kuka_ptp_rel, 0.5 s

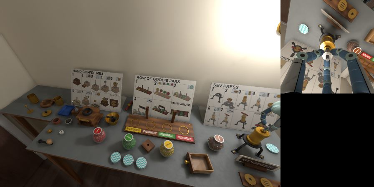R joints 32 37 65 4 73 -121, 509 -322 221, -1 0 -100, 4 100 0, 22, tips 0 -19 146, 17 10 147, -16 8 146. Torso joints 286. Base. Camera 56 226 707, 76 15 -64, 19 -98 0

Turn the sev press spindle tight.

PTP_REL {A1 -0.11, A2 -0.17, A3 0.56, A4 -0.06, A5 -0.67, A6 64.65}
GRIP(6.8)
SET_thumb({thumb_x 0.0, thumb_y 3.0, thumb_z -3.0})
SET_index({index_x -4.3, index_y -1.9, index_z -4.0})
SET_middle({middle_x 2.8, middle_y -2.2, middle_z -3.9})
